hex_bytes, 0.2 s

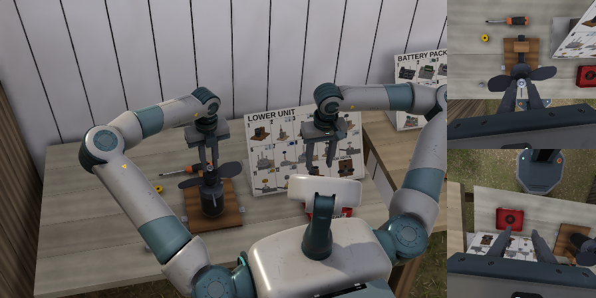R 258 1181 1126, -1 100 0, -98 0 -18, 54. L -82 1198 1145, 0 100 0, 95 0 32, 24. Camera 2287, -2 70 71, 100 3 0

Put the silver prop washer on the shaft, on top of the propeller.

80080080080080080094B800800800800800800FF9
